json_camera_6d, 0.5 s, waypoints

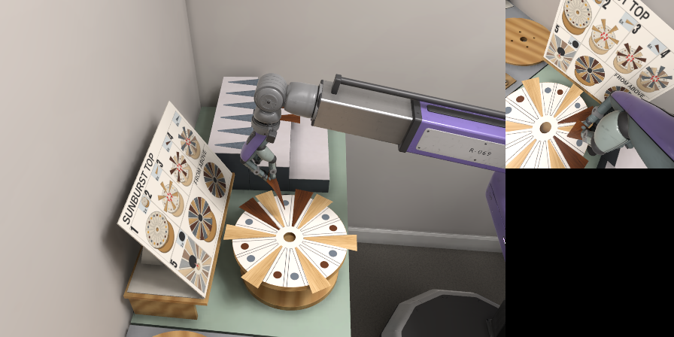R 40 17 1171, 49 70 52, -86 29 42, 0, tips 15 41 122, 23 52 120, 5 51 123, -7 29 64, -17 31 56. Base. Camera 1109, -4 -72 -69
{"arm": {"position": [0.040, 0.017, 1.171], "rotation": [-0.146, 0.654, -0.743, -0.858, 0.290, 0.424], "gripper": 0.000, "thumb": [0.015, 0.041, 0.122], "index": [0.023, 0.052, 0.120], "middle": [0.005, 0.051, 0.123], "ring": [-0.007, 0.029, 0.064], "little": [-0.017, 0.031, 0.056]}, "base": [0.000, 0.000, 0.000]}

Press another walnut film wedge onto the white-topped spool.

{"arm": {"position": [0.017, 0.098, 1.125], "rotation": [0.295, 0.603, -0.741, -0.836, 0.539, 0.105], "gripper": 0.000, "thumb": [0.015, 0.054, 0.117], "index": [0.022, 0.046, 0.119], "middle": [0.005, 0.043, 0.119], "ring": [-0.008, 0.029, 0.063], "little": [-0.017, 0.031, 0.057]}, "base": [0.000, 0.000, 0.000]}
